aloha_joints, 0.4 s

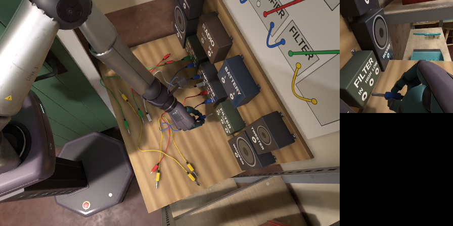R joints -22 64 -19 101 77 -35 47, 624 -80 133, 72 -6 -69, -8 -100 0, 1, tips 14 35 124, 16 58 126, 7 45 63, -10 43 56, -22 42 51. Torso joints 839. Base. Camera 404 -233 892, 15 27 -95, 92 -38 4
[-0.383, 1.120, -0.333, 1.755, 1.338, -0.607, 0.813, 0.01, 0.014, 0.035, 0.124, 0.016, 0.058, 0.126, 0.007, 0.045, 0.063, -0.010, 0.043, 0.056, -0.022, 0.042, 0.051, 0.839, 0.000, 0.000, 0.000]

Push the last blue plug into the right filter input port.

[-0.375, 1.176, -0.329, 1.702, 1.332, -0.607, 0.827, 0.00, 0.016, 0.046, 0.121, 0.018, 0.048, 0.122, 0.007, 0.045, 0.063, -0.010, 0.044, 0.055, -0.021, 0.041, 0.052, 0.839, 0.000, 0.000, 0.000]
